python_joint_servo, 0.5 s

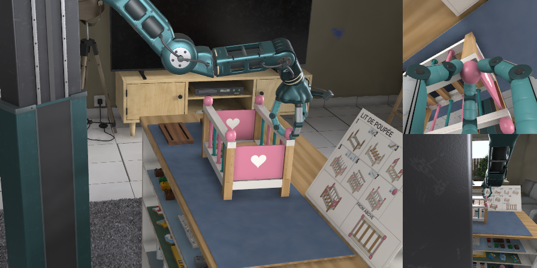R joints -48 35 63 24 -65 142, 418 433 205, 0 0 -100, -13 -99 0, 23, tips 0 -19 151, 18 10 151, -17 10 151. Torso joints 834. Base. Camera 1213 -927 795, -59 72 -36, 76 65 4
arm.servo_j([-0.834, 0.615, 1.094, 0.415, -1.141, 2.475])
arm.gripper.move(0.023)
arm.move_thumb(0.000, -0.019, 0.151)
arm.move_index(0.018, 0.010, 0.151)
arm.move_middle(-0.017, 0.010, 0.151)
torso.move(0.834)
base.move(0.000, 0.000, 0.000)

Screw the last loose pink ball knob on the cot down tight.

arm.servo_j([-0.887, 0.575, 1.170, 0.117, -1.055, 2.968])
arm.gripper.move(0.008)
arm.move_thumb(0.000, 0.001, 0.140)
arm.move_index(-0.007, -0.005, 0.134)
arm.move_middle(0.007, -0.005, 0.134)
base.move(0.000, 0.000, -0.001)
